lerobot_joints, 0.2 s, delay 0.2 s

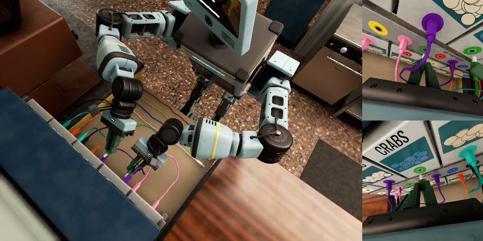R joints 141 21 -98 84 -108 63 -101, 684 -46 258, 71 17 -68, -2 -97 -26, 13. L joints 135 23 -101 90 -118 55 -91, 684 39 189, 72 -23 -65, 0 -94 33, 14. Torso joints 373. Base. Camera 734 234 899, -39 -23 -89, -61 79 7
{"right_j1.pos": 141.5, "right_j2.pos": 20.5, "right_j3.pos": -98.1, "right_j4.pos": 84.3, "right_j5.pos": -107.9, "right_j6.pos": 62.9, "right_j7.pos": -101.2, "right_grip.pos": 12, "left_j1.pos": 135.1, "left_j2.pos": 22.7, "left_j3.pos": -101.3, "left_j4.pos": 89.9, "left_j5.pos": -118.0, "left_j6.pos": 55.2, "left_j7.pos": -91.1, "left_grip.pos": 12, "t1.pos": 372.7, "forward.pos": 0.0, "left.pos": 0.0, "turn_left.pos": 0.0}

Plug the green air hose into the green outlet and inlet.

{"right_j1.pos": 140.6, "right_j2.pos": 18.9, "right_j3.pos": -97.1, "right_j4.pos": 78.8, "right_j5.pos": -104.2, "right_j6.pos": 62.8, "right_j7.pos": -106.7, "right_grip.pos": 0, "left_j1.pos": 134.4, "left_j2.pos": 22.2, "left_j3.pos": -100.9, "left_j4.pos": 86.8, "left_j5.pos": -116.6, "left_j6.pos": 53.6, "left_j7.pos": -94.0, "left_grip.pos": 0, "t1.pos": 372.7, "forward.pos": -0.1, "left.pos": 0.0, "turn_left.pos": 0.0}
